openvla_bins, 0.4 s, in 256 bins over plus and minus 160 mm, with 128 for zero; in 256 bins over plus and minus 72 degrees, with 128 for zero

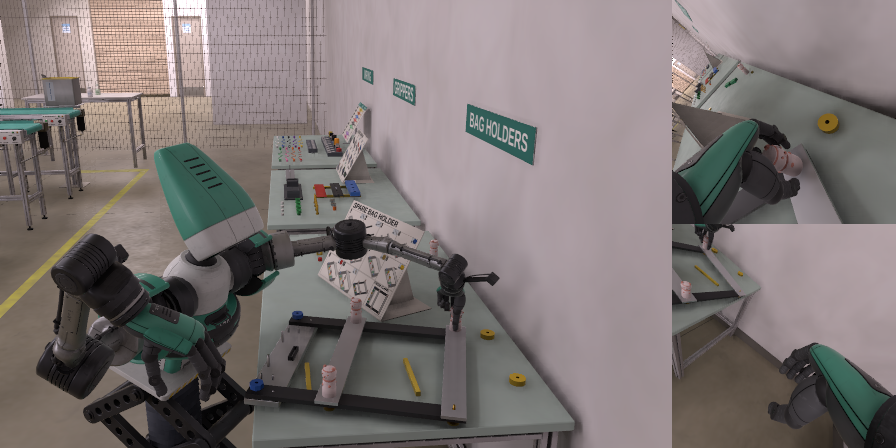R -214 226 841, 1 95 30, 99 -5 15, 45, tips 15 17 124, 21 76 125, 4 76 125, -13 77 122, -28 79 109. L 335 272 1673, 1 96 29, -20 29 -94, 44, tips 15 -17 124, 24 -77 126, 6 -76 125, -10 -40 66, -21 -39 60. Base. Camera 821, 0 -95 -30

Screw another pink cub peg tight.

128 128 128 128 128 128 119 128 128 128 128 128 128 128 128 128 128 128 128 128 128 128 128 128 128 128 128 128 57 128 120 127 128 137 128 128 135 128 128 128 128 128 128 128 128 128 128
